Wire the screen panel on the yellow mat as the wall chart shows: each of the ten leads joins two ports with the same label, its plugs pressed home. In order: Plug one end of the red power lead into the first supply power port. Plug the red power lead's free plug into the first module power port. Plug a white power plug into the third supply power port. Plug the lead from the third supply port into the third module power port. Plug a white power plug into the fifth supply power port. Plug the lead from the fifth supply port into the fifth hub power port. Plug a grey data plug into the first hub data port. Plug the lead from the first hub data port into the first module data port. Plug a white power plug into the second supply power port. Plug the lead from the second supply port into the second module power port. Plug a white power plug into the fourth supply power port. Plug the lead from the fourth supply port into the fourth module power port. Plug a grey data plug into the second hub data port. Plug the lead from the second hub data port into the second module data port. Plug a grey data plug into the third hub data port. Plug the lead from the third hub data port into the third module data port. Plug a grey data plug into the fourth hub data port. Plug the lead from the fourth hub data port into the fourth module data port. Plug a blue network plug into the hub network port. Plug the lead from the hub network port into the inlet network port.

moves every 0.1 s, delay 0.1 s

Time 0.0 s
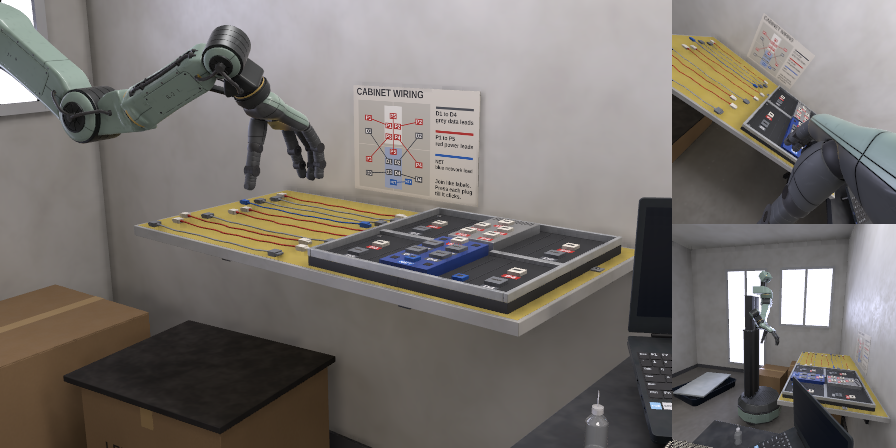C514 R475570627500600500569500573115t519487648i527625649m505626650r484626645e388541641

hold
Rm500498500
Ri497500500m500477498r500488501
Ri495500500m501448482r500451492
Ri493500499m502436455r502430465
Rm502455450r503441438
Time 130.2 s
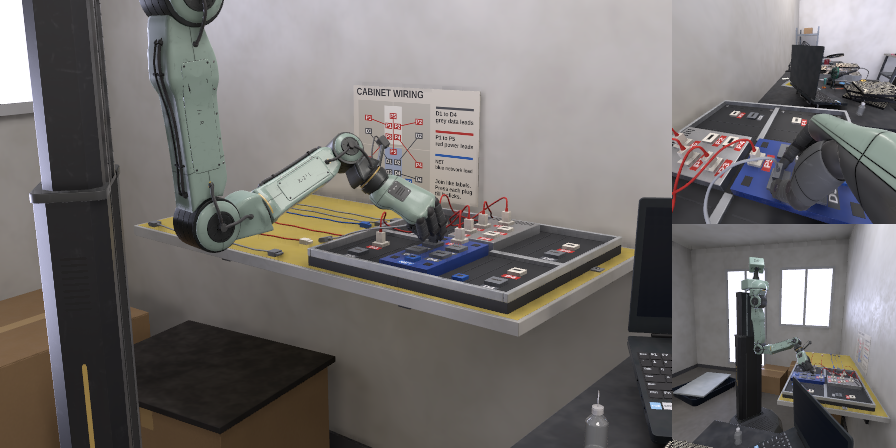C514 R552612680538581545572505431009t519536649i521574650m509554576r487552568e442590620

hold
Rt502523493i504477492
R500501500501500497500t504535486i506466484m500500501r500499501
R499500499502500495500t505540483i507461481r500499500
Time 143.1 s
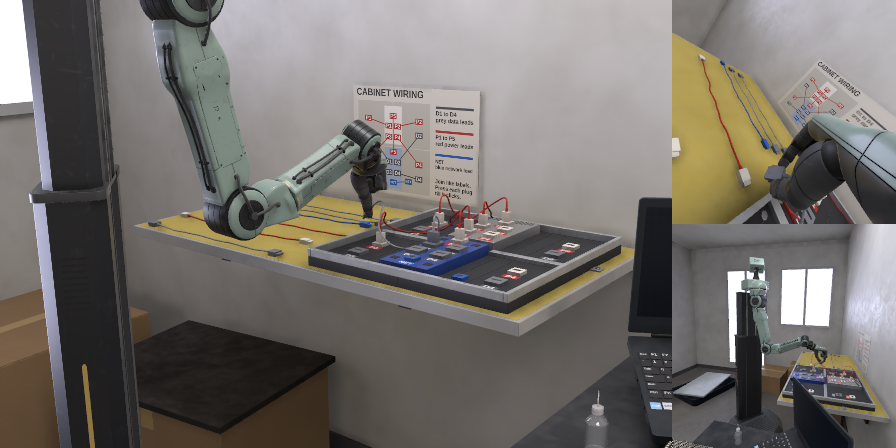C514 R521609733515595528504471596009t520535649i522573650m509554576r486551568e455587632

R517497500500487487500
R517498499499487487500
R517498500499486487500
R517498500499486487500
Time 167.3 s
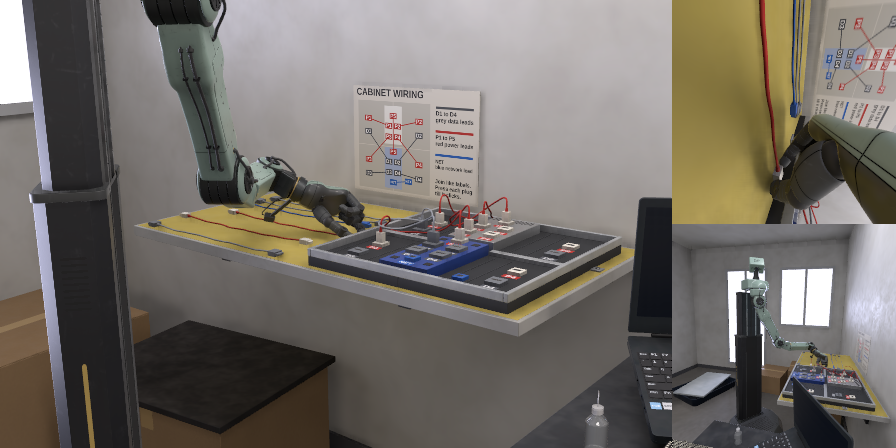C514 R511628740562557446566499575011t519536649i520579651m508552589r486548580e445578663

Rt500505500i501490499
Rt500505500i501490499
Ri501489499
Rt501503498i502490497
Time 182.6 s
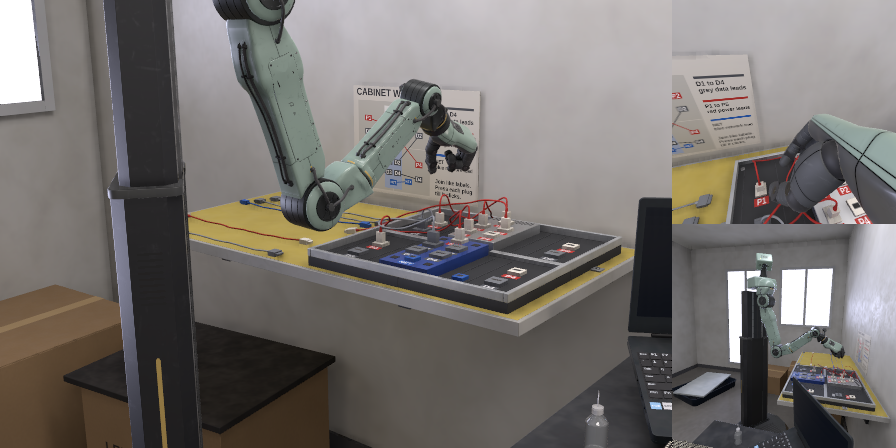C514 R564586731481582554595500532015t520532649i520580650m508552589r486548579e490586640

R486503505500497500500
R480505507500493500500
R478507509500489500500
R476510511500486500500
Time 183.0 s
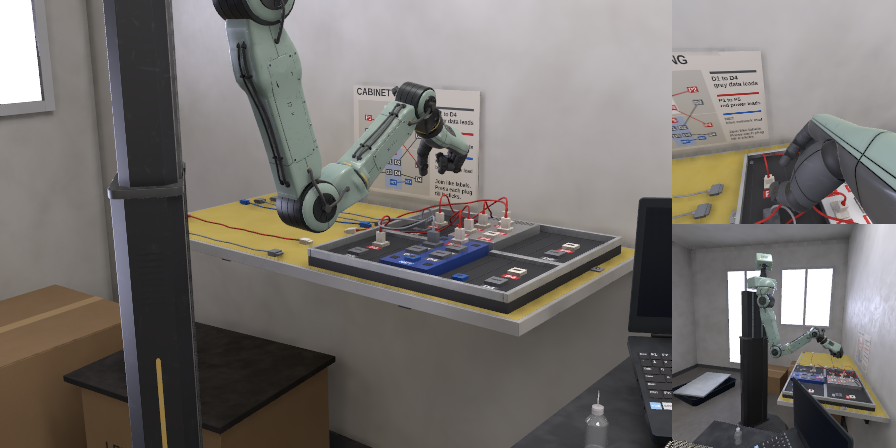C514 R558587733479582552593500537015t520532649i520580650m508552589r486548579e488586639

R473512512500484500500
R471512512500483500500
R471512512500483500500
R471513512500483500500
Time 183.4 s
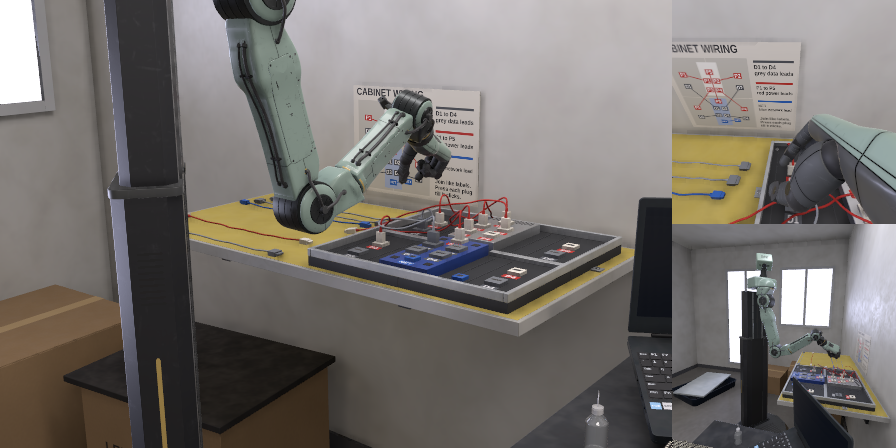C514 R544593738466583545580500560015t520532649i520580650m508552589r486548579e487587638

R472514512500483501500
R473515512500483501500
R474517512500483500500
R479520509500485500500
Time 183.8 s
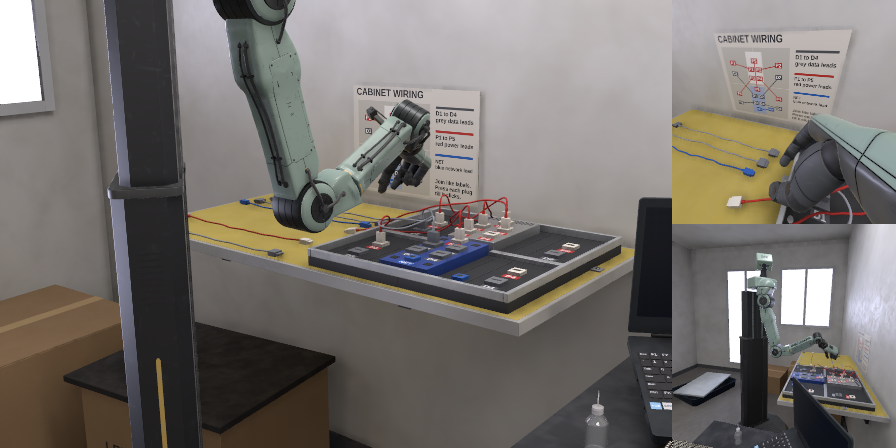C514 R531600743455583534561501579015t520532649i520580650m508552589r486548579e486587640

R486521507500489500500
R492519505500494500500
R496514502500497501500
R498508500
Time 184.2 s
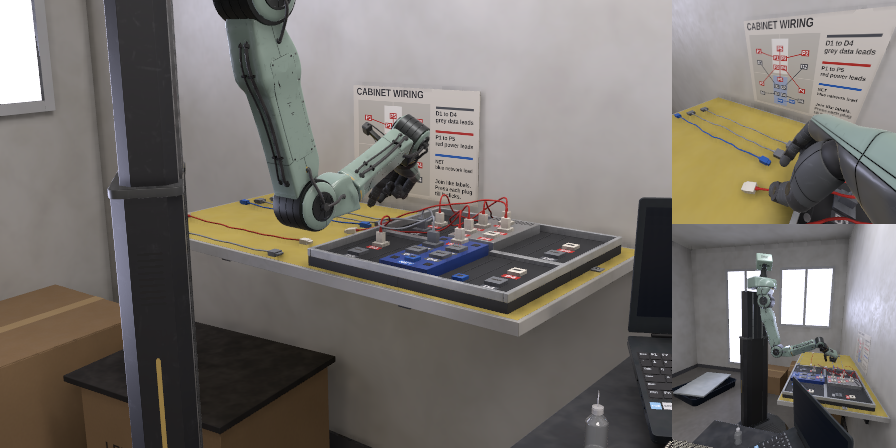C514 R525608746451583527549501587015t520532649i520580650m508552589r486548579e486586641

R499504500
hold
hold
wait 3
R495504503500499500500
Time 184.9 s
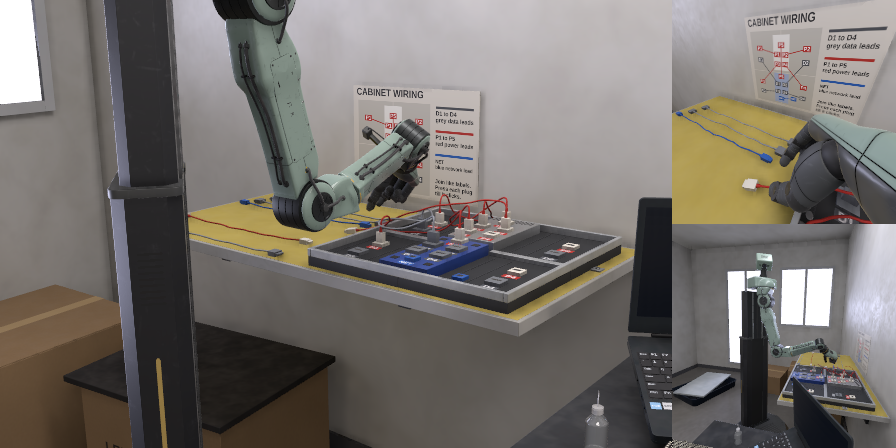C514 R525610746450583527549501587015t520532649i520580650m508552589r486548579e486586641

R489509507501498500500
R482516511501496501500
R477523514501494503500
R478526514502494503500
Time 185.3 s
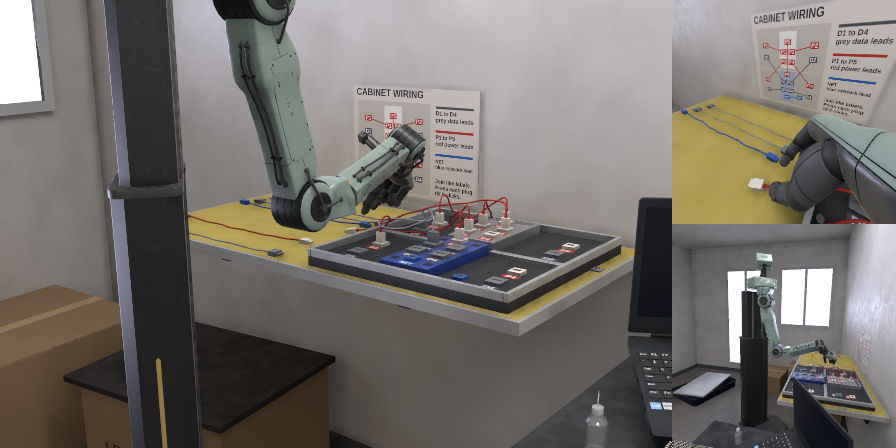C514 R520614749449582525545501589015t520532649i520580650m508552589r486548579e485586641

R482526512502495502500
R489522506
R496516502
R499510500
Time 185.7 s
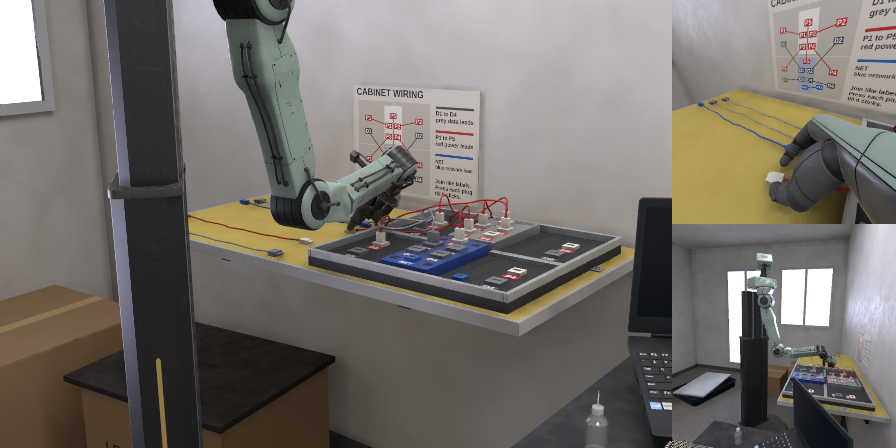C514 R512625754444580523539501592015t520532649i520580650m508552589r486548579e484586642

R500506500
R500504500
hold
Rt498500500i500501500
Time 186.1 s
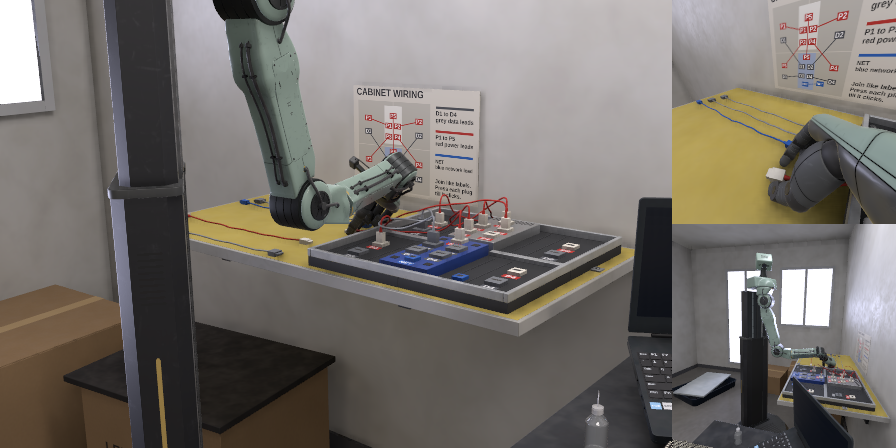C514 R512627754444580523539500592015t521532649i520580650m508552589r486548579e484586642

hold
Rt498502500i500498500
Rt498505500i500496500
Ri500495500
Rt498506500i500495500
Rt498507499i500495500
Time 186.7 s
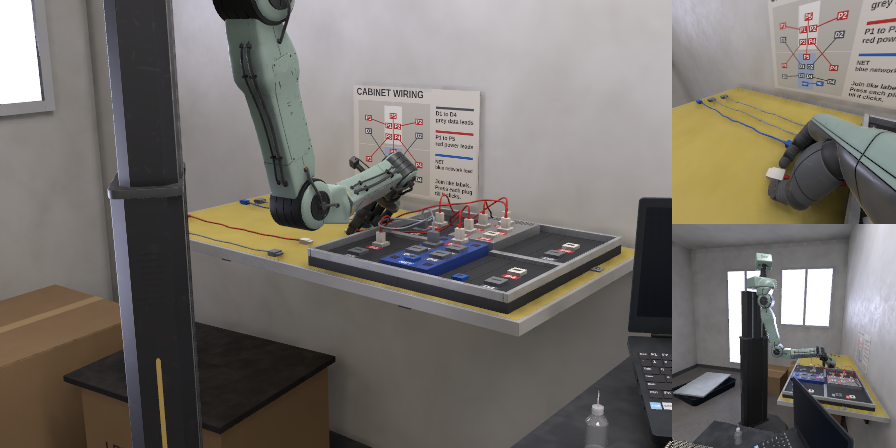C514 R512627753444580523539501592012t521533649i521576650m508552589r486548579e484586642

Rt498508499i500495500
Rt498508499i501495500
Rt498508499i501495500
Rt498508498i501495499
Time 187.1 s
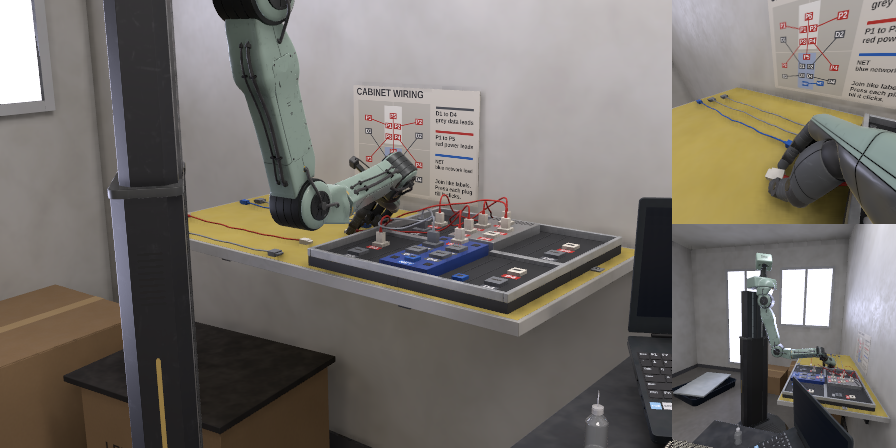C514 R512627753444580523539501592007t522536650i521571651m508552590r486548579e484586642

Rt499516496i502487496m500500497r500500497
Rt500522493i503481493m500499496r500500496
Rt499523493i503481493
R500503501i503481493m500500496r500500497
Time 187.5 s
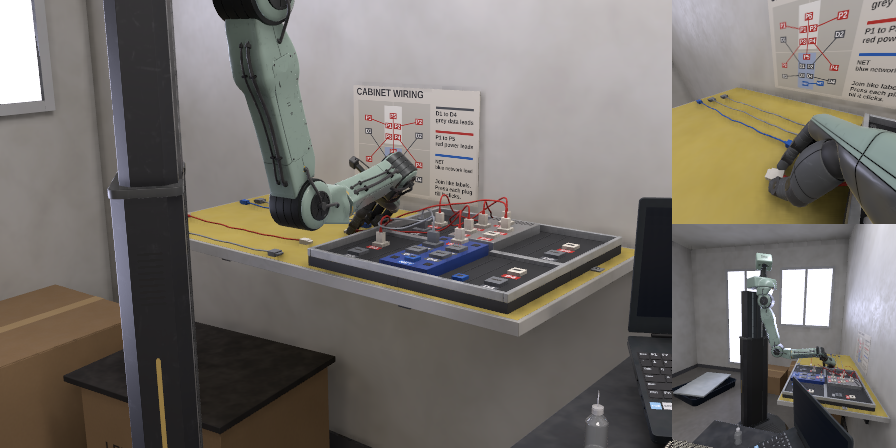C514 R512627753444580523539501592005t522537650i522569650m508552586r486548576e484586642

R500498500m500500496r500500497
R500491500m500500496r500500497
R503480499t501519494i503483494m500500496r500501497
R507472496500499499500t501513496i502489496m500500496r500501497
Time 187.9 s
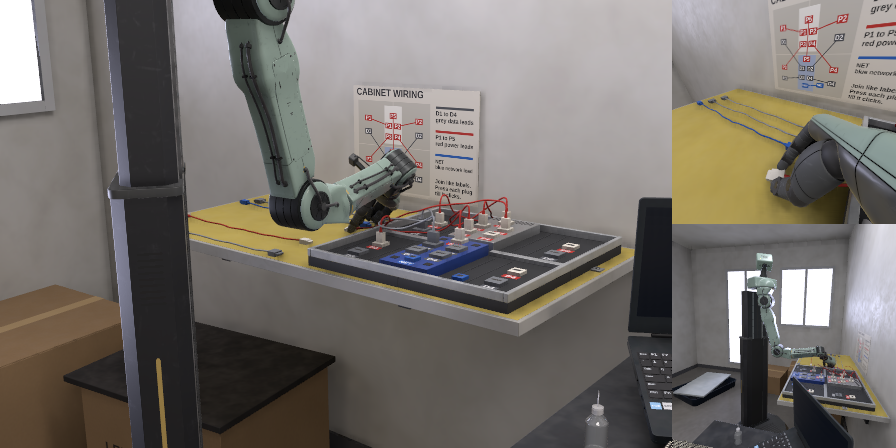C514 R512625754444580523539501592004t519538649i521570651m508552582r486549573e484586642

R517467490501496495500t501513497i502490497m500500496r500501497
R527467485502494492500t501514496i502487496m500501497r500501497
R533470482502492489500t501516496i502485495
R534474480502490487500t502517495i503483494m500502498r500501498
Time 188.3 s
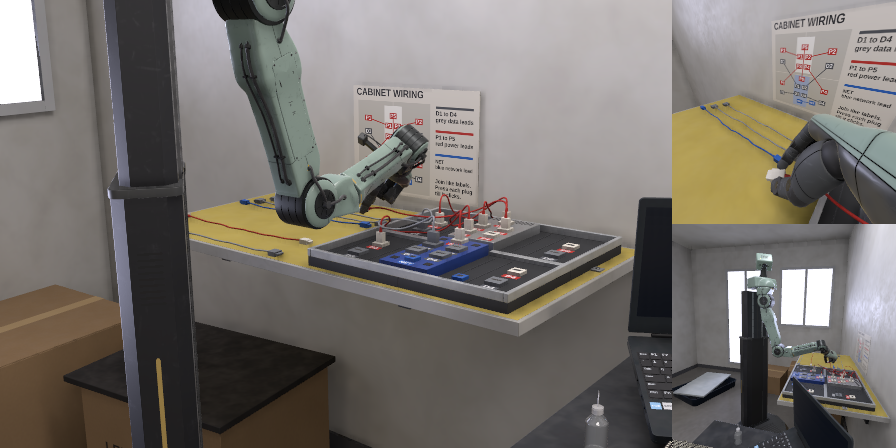C514 R521611748451584522533495594004t519538649i522571651m508553577r486550569e487586643

R534476479503489485500t502519494i503481493r500502499
R534478478503489485500t502521494i503479493
R535481477502489485500
R535483476502489485500i504480493
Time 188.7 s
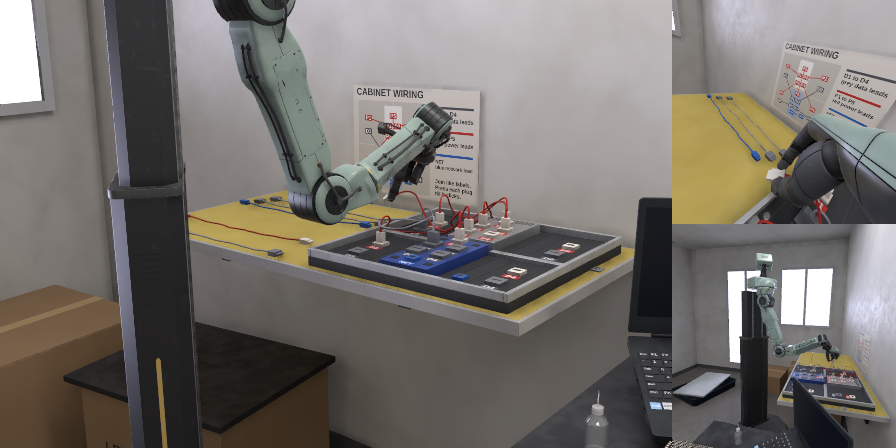C514 R535602740465592520518486597005t519538649i521570651m508554576r486552567e494584644

R535486474503489486500
R535489473503489486500
R535491472502489485500
R535493471502490485500
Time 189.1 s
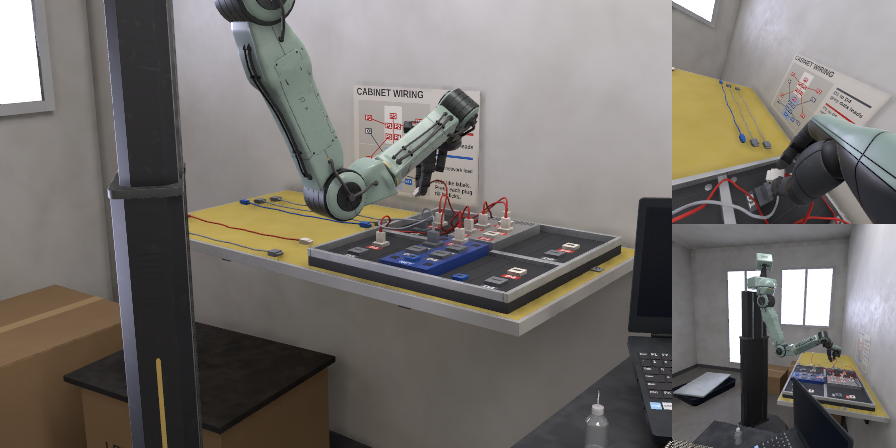C514 R553596728486597520495479598004t518539649i523570651m508554575r486552567e501582644

R534496470502490485500t504520494
R534497470502490485500t504517495i501482493
R533499469503489486500t504519494i501481492
R533501469503489486500t504520493i502480492
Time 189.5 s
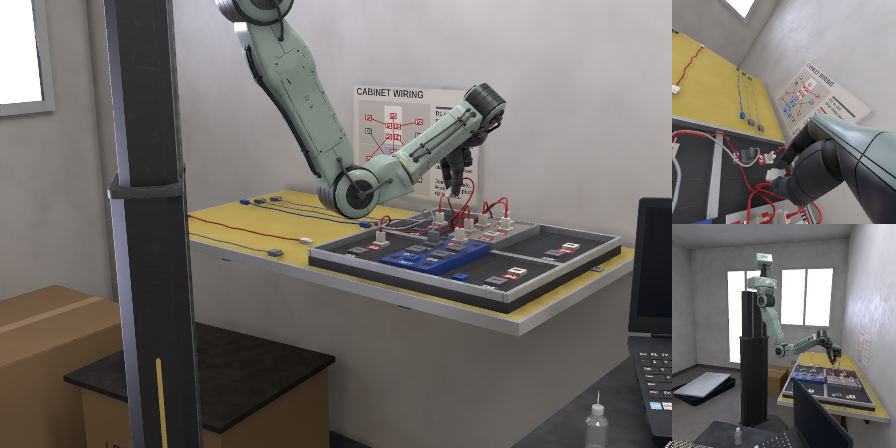C514 R567594716503597523478478595005t519539649i523570651m508554575r486552567e508580640

R534501470502490485500t503515496i502485495
R535502472502490485500t503513496i502487496
R536504473502490485500t502512497i502489497
R538505475502490485500t502511498i502489497
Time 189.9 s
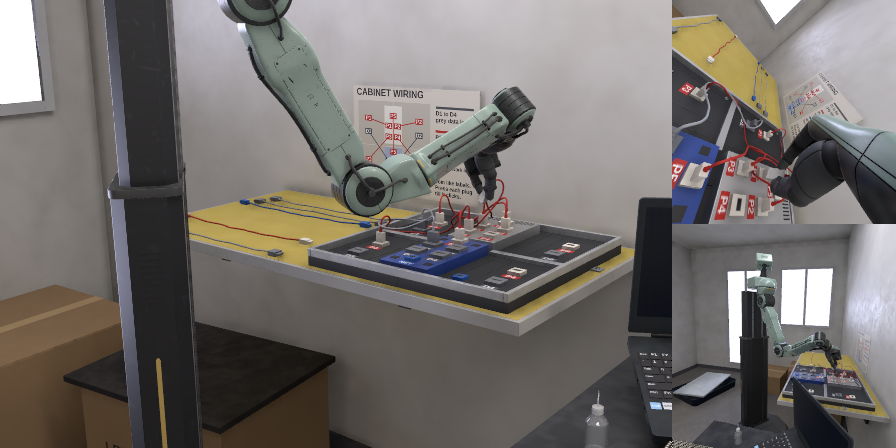C514 R585594702522593531455481588005t520538649i521571651m509554575r486552567e514578636

R539507477503490485500t501512497i502488496
R540508480503490485500t501513496i502486495
R541511485502490485500t501515496i502484495
R542513489502491485500t502518495i503483494
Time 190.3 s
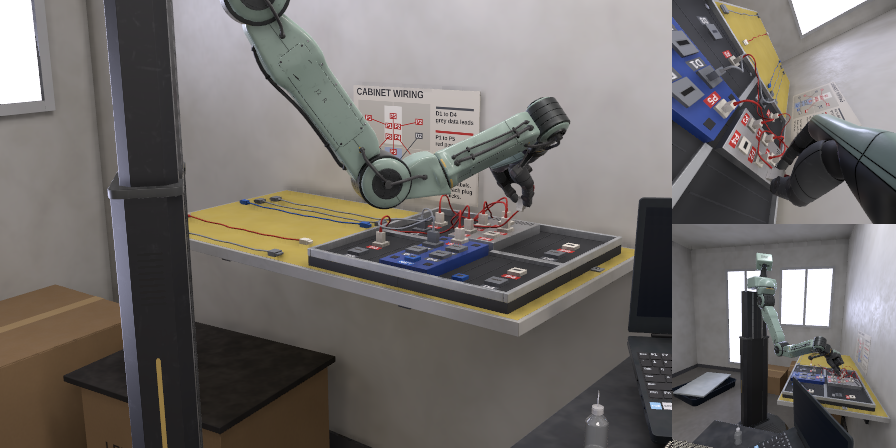C514 R601597693535585539441488580005t520538649i521570651m509554575r486552567e523573632

R541515493502491486500t502519494i503482493
R540517495502492487500t502521493i503480492
R533520498502494490500
R525523500501497494500
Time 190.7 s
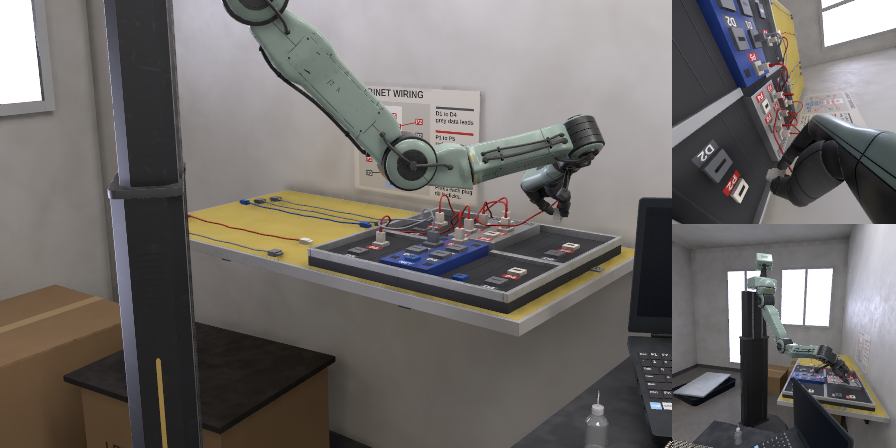C514 R620603690545575548428498570005t520538649i521570650m509554575r486552567e535565631

R518522502500499497500t502520494
R510518503499500498500
R503514503
R500508502
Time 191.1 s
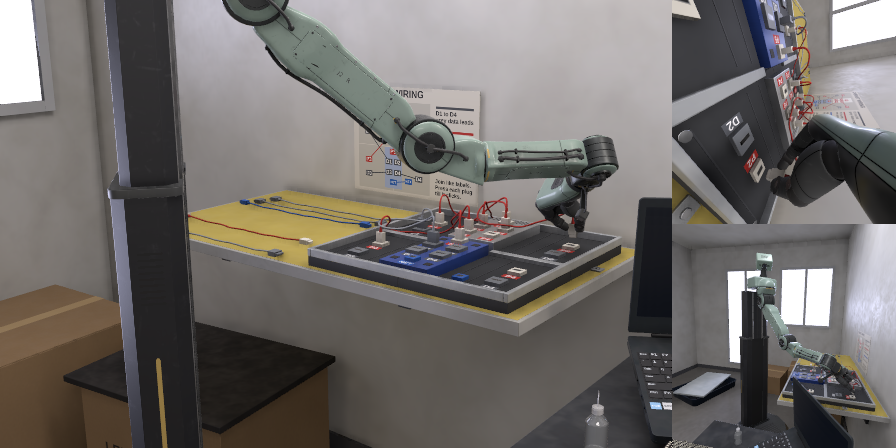C514 R629613691547572551426502567005t520538649i521570650m509554575r486552567e543557632

R500502501t502515496i503485495
R500501500t501510497i502490497
Ri502489497
hold
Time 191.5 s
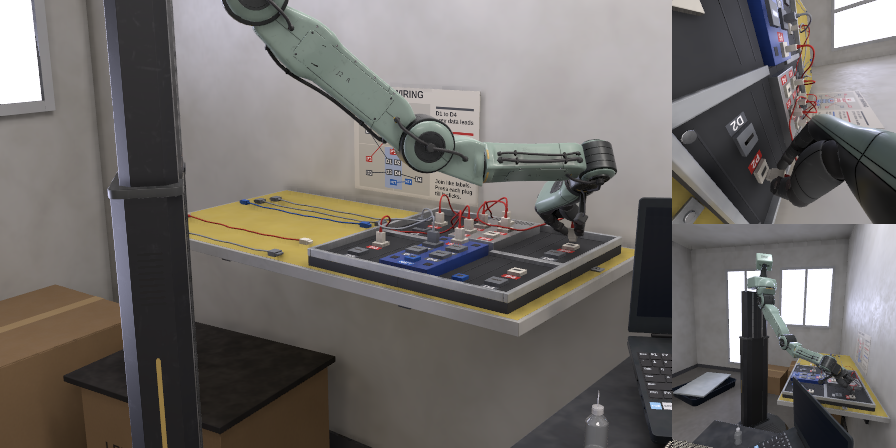C514 R629615691548572550426502567005t519538649i522570651m509554575r486552567e543557632

hold
hold
R500500500502500501500
R500501500504501503500
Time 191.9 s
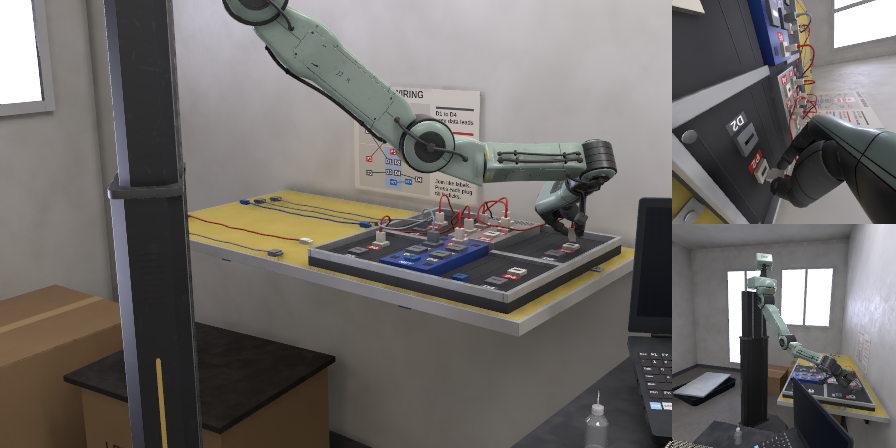C514 R629615691548572550426502567006t519538649i522571651m509554575r486552567e543557632

R500502499504501504500
R499502499504500503500
R499502500505500503500
R499502500505501503500
